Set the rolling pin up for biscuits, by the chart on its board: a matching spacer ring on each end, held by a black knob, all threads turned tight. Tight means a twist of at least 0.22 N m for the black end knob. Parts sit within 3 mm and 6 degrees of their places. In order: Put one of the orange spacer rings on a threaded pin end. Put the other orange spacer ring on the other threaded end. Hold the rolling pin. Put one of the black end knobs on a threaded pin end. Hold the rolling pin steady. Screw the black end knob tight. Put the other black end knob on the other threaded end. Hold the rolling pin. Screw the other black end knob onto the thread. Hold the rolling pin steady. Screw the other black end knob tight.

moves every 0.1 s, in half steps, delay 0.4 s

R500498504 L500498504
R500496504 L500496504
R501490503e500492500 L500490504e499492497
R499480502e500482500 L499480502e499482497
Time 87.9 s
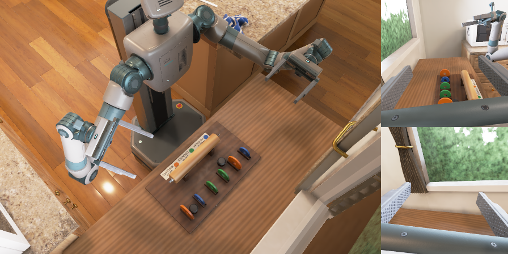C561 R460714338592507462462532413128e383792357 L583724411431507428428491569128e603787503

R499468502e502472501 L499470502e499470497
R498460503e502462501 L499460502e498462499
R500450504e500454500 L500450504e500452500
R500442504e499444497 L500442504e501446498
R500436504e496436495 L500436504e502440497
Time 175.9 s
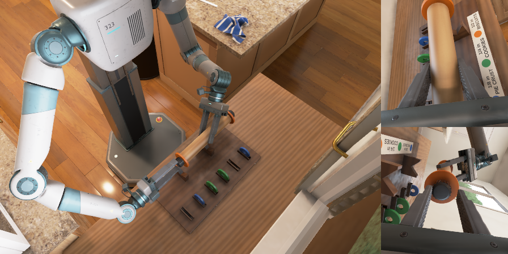C561 R482774354570506571488403520048e363721321 L512780383477564427437547561049e496771504

R470474457403486480500 L472544465
R470474457405482484500 L482540480
R471474458410478487500 L491536492
R476476463420478490500 L497530501
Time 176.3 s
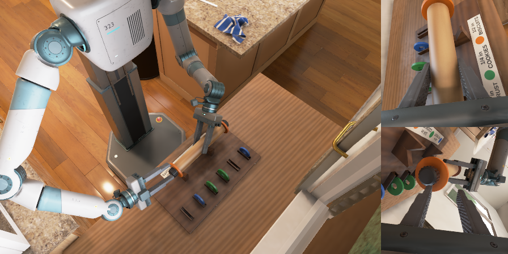C561 R477771348573527562477424560048e354711318 L505787375477564427437547561049e491772499

R479482472439480494500 L499520502
R485488482460486497500 L501512503
R492494490479492500500
L499500502499500502533
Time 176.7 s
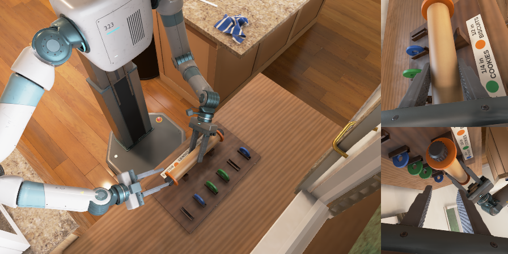C561 R472767340572551547464470588048e346697316 L502796370477564427437547561049e487773496

R499498502497500501500
hold
hold
L501500505
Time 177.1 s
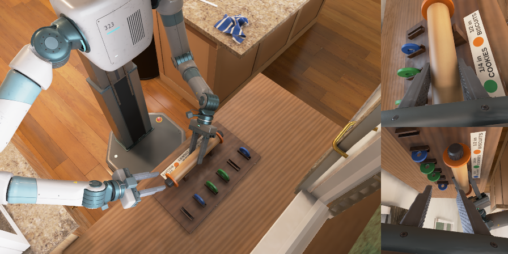C561 R469765335570561537455498589048e344690315 L501799369477564427437547561049e486773496

L503494511
L505486519
L509470536e502500520
L515454550
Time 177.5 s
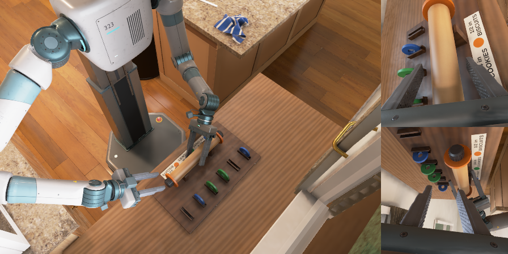C561 R469765335570562536455499589048e344690315 L501799369477564427436547561082e486773497

L515436565
R500496504 L513424573
L506416573500500500500
L502416568e518492536
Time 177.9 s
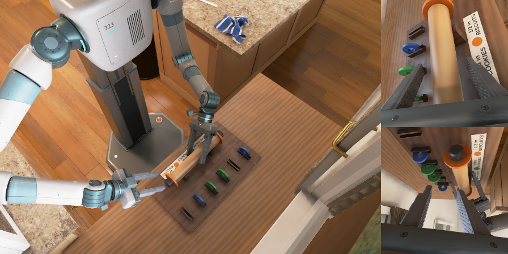C561 R469765335570562536455499589048e344690315 L502797372477564427436547561082e487773498

R501498503 L496430554
L497450537
L498474520
L499488509
